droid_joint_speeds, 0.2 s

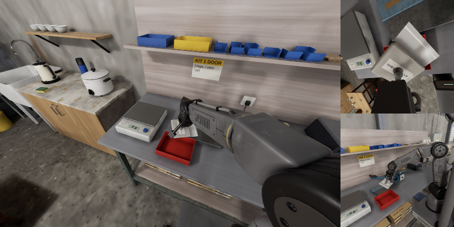R joints -62 2 -26 115 3 39 41, 421 276 191, 32 25 -91, -6 -96 -28, 0. Torso joints 430. Base. Camera 19 182 644, 71 27 -66, 35 -94 0

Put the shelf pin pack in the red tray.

[-0.07, -0.04, 0.05, 0.08, -0.05, -0.15, 0.85, 1.00, 0.000, 0.000, 0.000, 0.00]
